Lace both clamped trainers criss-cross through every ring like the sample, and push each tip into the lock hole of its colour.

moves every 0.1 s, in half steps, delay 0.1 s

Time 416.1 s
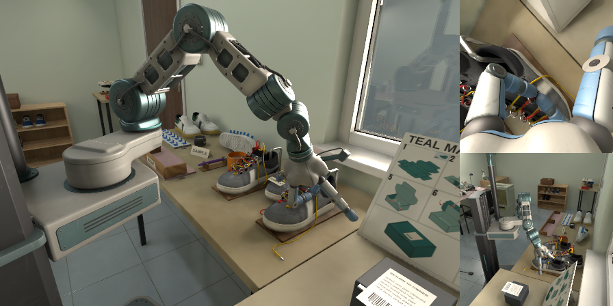C520 R554592406534591523424542450004t500489628i624500638m500512628r376500638e480486408

Rt500505500m500495500
Rt500503497m500496496
Rt500506494i497500503m500491491r503500503
Rt500509491i493500506m500486486r507500506
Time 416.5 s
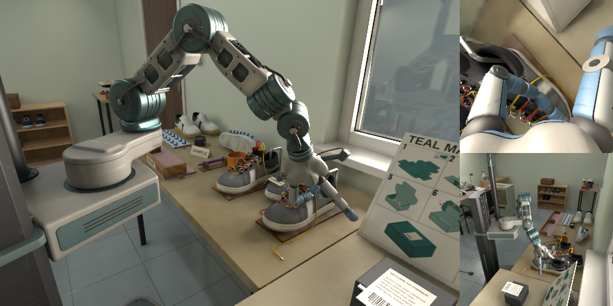C520 R554592406534591523424542450000t500492628i624500638m500509628r376500638e480486408

Ri493500506r507500506
R500500500t500506495i493500506m500490491r507500506
R503500495t500505496i493500505m500492493r507500505
R508502491i494500505m500491492r506500504
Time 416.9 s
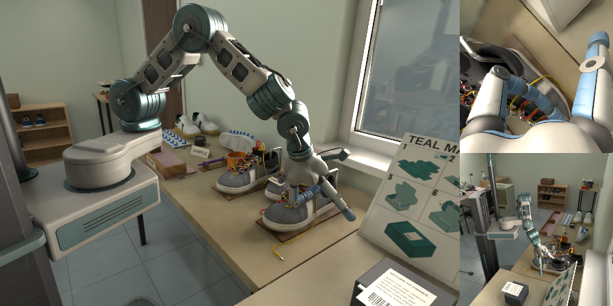C520 R553591406534591523424542450000t500493626i616500645m500507627r384500645e480486408

R515500480t500506495r504500503
R517494473i496500503m500490491r506500504
R518478472i499500501r506500504
R515462477t500505496m500492493r504500503
